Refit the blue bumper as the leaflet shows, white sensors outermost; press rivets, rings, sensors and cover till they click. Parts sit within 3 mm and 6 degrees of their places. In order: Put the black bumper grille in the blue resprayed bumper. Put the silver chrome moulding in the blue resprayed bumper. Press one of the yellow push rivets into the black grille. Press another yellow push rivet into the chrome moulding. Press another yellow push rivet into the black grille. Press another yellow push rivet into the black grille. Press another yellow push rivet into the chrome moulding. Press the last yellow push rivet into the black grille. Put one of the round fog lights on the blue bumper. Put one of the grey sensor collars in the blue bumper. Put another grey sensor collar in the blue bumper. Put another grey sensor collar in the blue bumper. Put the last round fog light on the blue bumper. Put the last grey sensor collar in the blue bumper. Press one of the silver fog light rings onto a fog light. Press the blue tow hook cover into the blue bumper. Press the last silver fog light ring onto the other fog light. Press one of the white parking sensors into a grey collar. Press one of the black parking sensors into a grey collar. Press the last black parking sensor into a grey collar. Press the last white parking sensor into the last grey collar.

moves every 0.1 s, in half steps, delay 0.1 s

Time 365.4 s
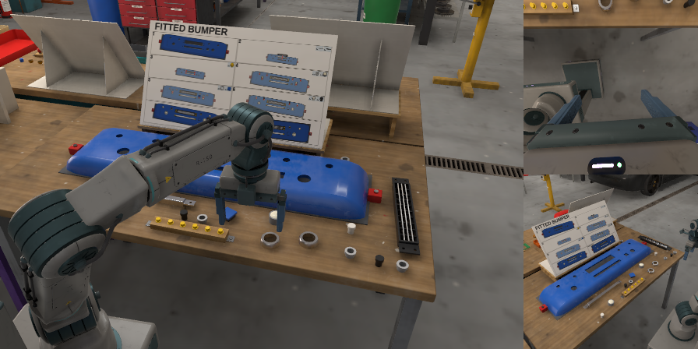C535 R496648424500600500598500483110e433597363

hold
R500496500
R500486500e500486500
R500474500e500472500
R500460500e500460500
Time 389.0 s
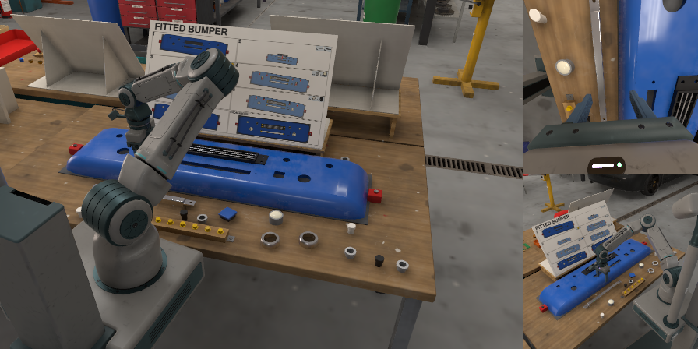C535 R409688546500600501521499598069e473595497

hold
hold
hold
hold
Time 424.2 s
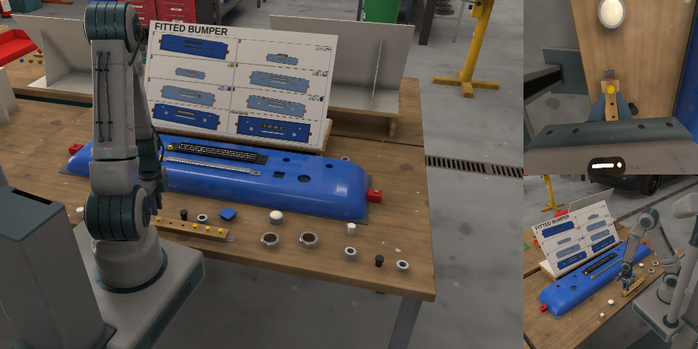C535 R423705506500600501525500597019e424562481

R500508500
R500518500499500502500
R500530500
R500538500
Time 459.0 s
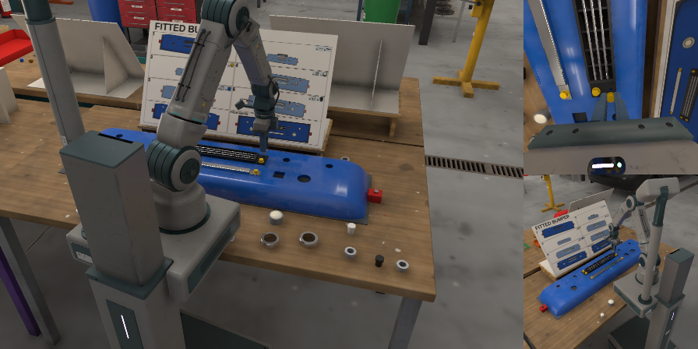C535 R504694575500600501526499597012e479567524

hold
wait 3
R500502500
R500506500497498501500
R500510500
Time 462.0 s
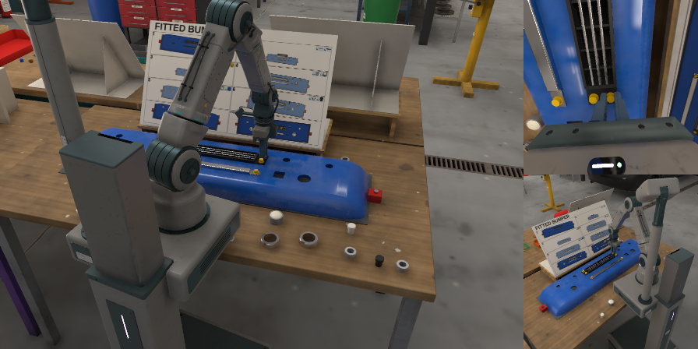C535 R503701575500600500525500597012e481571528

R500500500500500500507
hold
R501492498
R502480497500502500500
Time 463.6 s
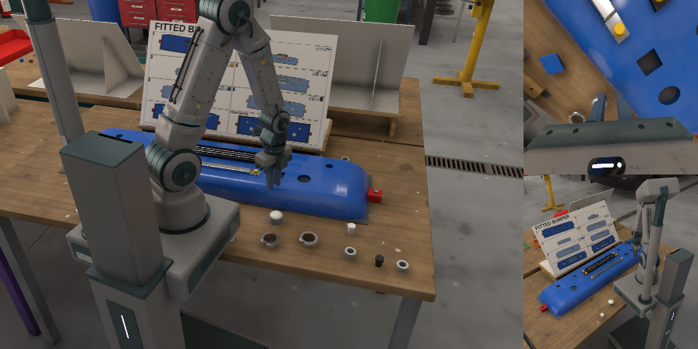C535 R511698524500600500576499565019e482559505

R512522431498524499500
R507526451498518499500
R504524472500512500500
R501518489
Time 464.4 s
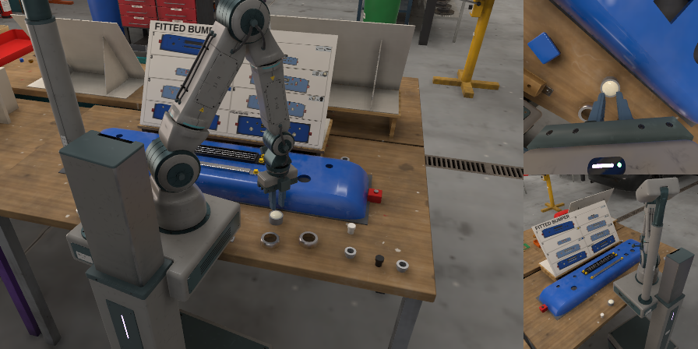C535 R513705510500600501586499551019e491562500

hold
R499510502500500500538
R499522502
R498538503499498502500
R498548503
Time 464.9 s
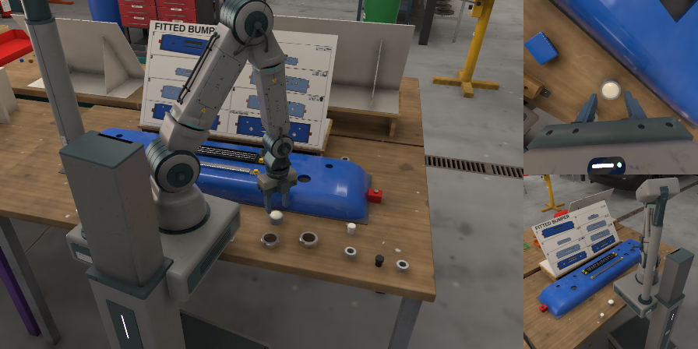C535 R513708511500600500586500551057e493564501

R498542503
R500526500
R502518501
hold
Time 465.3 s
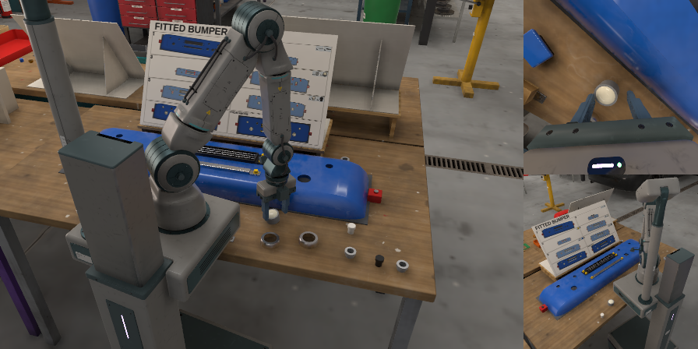C535 R511714511498600500586502551059e499569505

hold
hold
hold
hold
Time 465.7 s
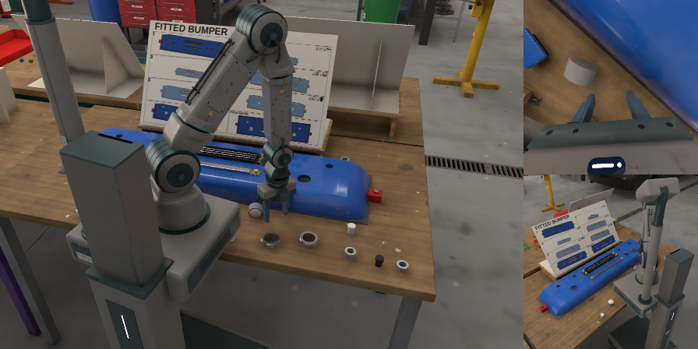C535 R512716511499600500586500551057e501571506

hold
R500488500
R500474500
R499458502
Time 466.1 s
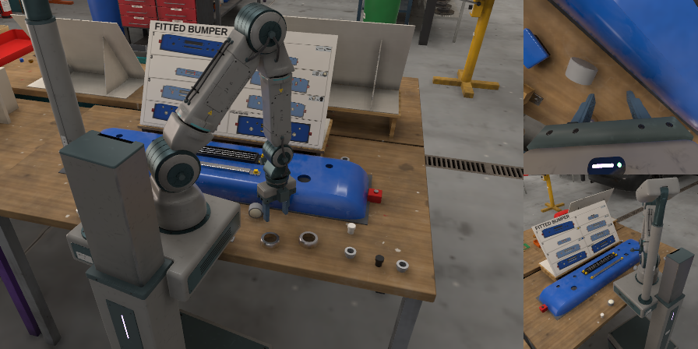C535 R512715511500600500586500551057e500570505

R494448506
R480448519
R466454531
R464464535500500500500
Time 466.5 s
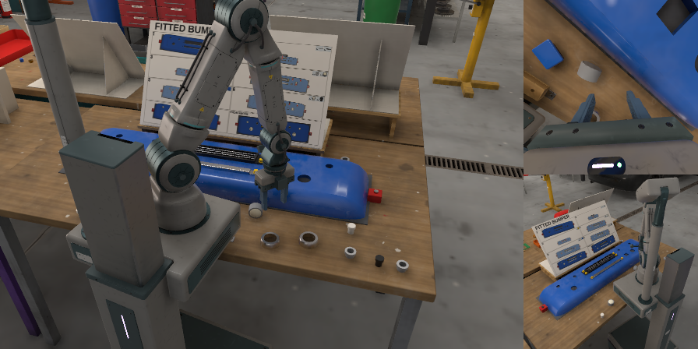C535 R510704514500600500586500551057e490562502

R469474531
R479484520e467490509
R487490511
R494496506
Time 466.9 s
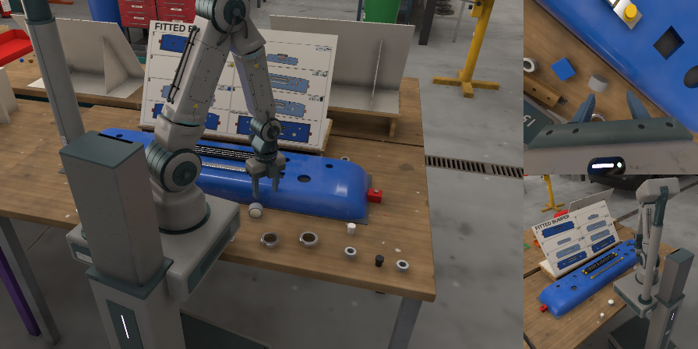C535 R504700519500600500586500551057e480558503

hold
hold
hold
hold
B496500500
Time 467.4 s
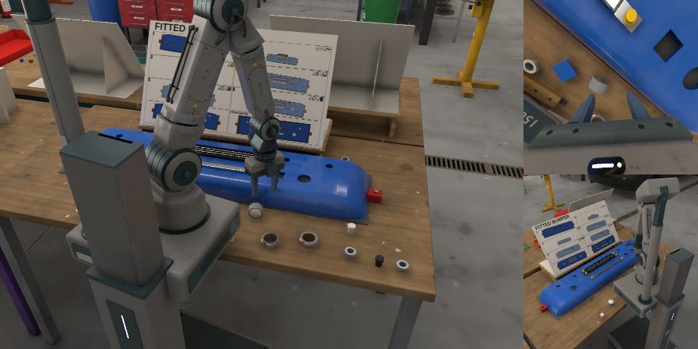C535 R504699520500600500586500551057e478558504

B485500500
R498498499 B469500500
B455500500
B446500500
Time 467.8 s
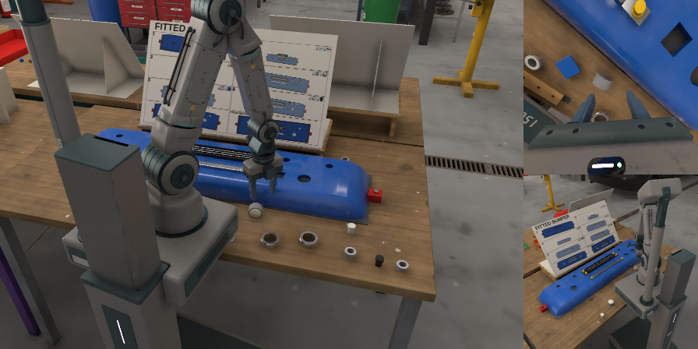C535 R502699517500600500586500551057e476558498

B442500500
B444500499
B451500499
B463500499
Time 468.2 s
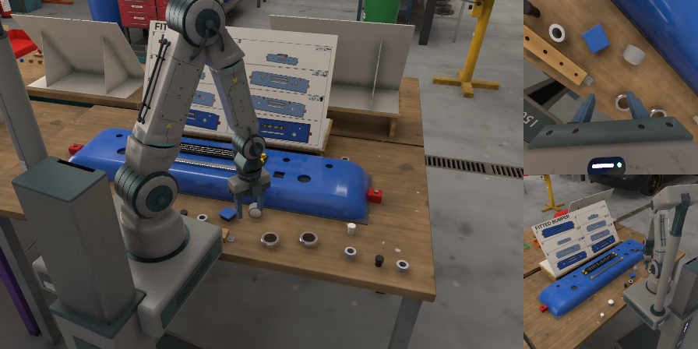C535 R492699493500600500586500551057e466558477

B479500500
hold
hold
hold
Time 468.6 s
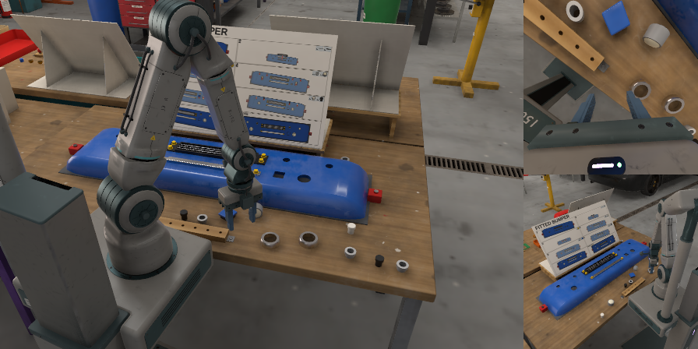C535 R487699483500600500586500551057e462558467

hold
hold
hold
R502500505503502502497
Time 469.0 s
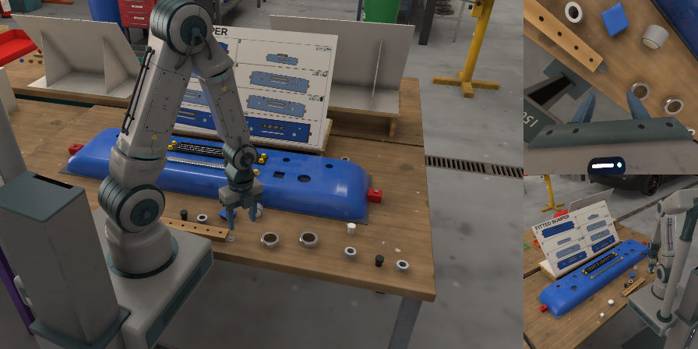C535 R488699484500600500586500551057e462558468

R501502510507506504500
R504504518512510507500
R505506528517514510500
R509506537524518511500
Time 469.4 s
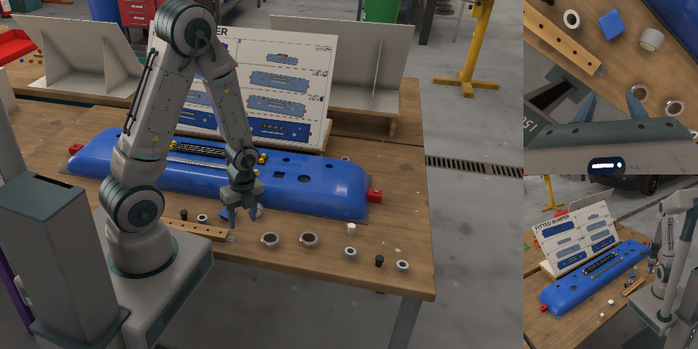C535 R488699486497600505588500548054e466558465

R510506543526522510500
R510504543528524511500
R509504544530522512500
R512504544531522511500
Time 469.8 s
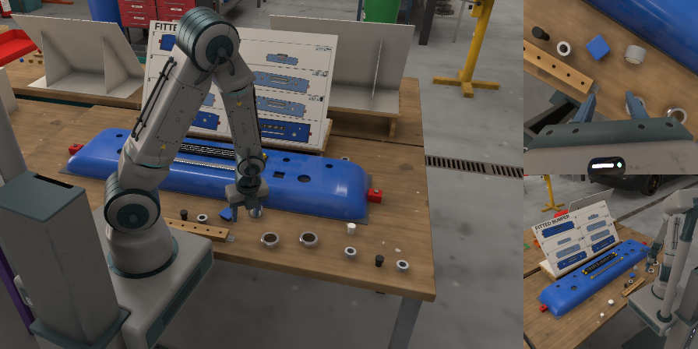C535 R490701494492597523594500534054e477562455

R512506544530522508500
R512504544531522506500
R512504544531524506500
R513502542532524504500
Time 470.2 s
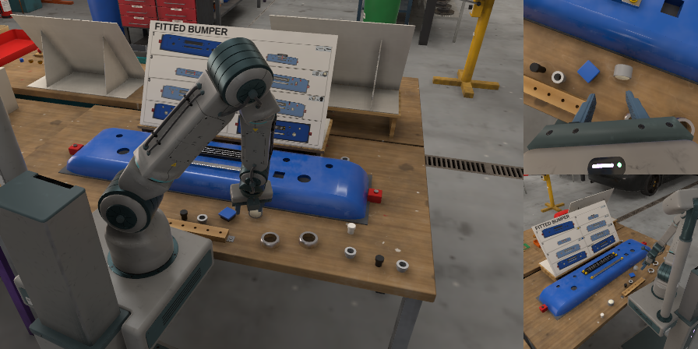C535 R492701503491589544598500519054e493572436

R512502544531522502500
R512502539527520501500e559620404
R511502534525518500500e546614423
R509502526521514500500e532598440
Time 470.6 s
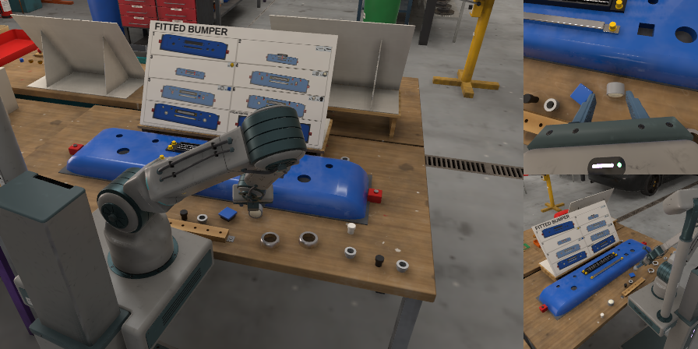C535 R495702512498578563600500503054e508594415

R505504519514510499500e523578460
R503508511507506499500
R500512504
R499510502
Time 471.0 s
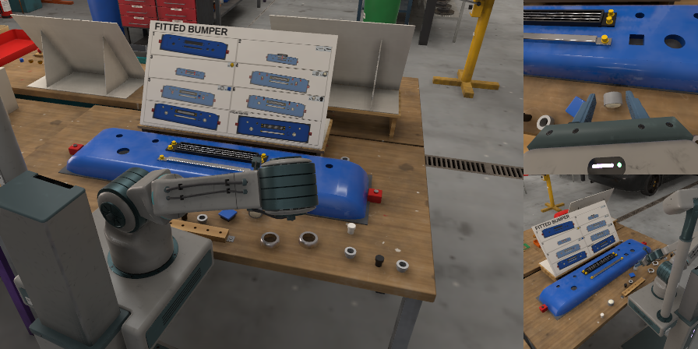C535 R497702516504571571600500495054e513610406

hold
hold
hold
hold
R503512499501498498500
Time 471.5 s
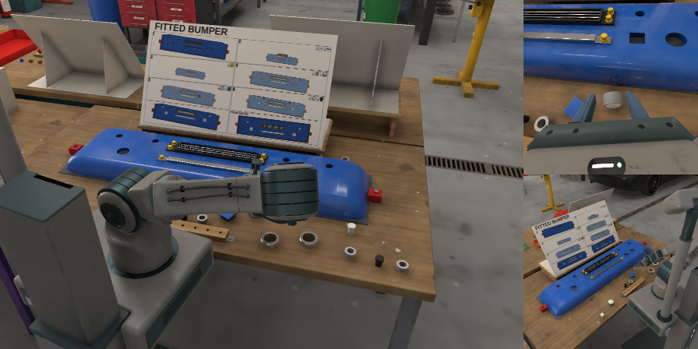C535 R497704516504571571600500494054e514612406

R504526500501496498500
R502540501
R499548502
R498540499
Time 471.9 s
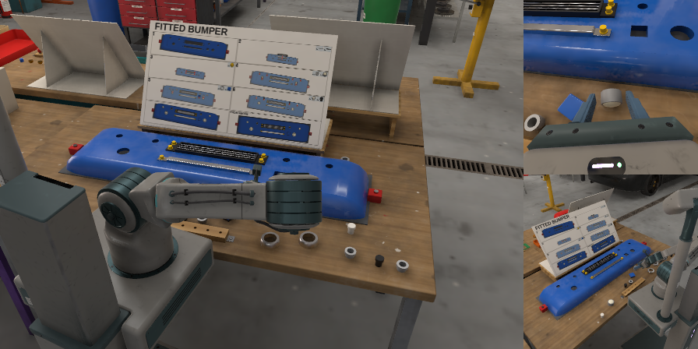C535 R497710516503570571600499496054e515617406

R501524498
R500510500
hold
hold
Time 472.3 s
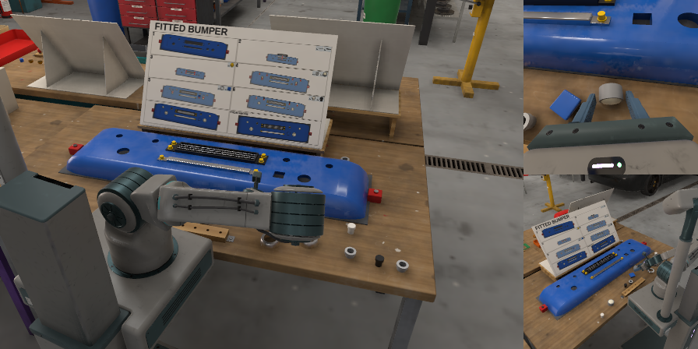C535 R498714516504570571600499496054e517624406

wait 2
R500500500500500500460
R500500500500500500460
R500500500500500500460
R500500500500500500490
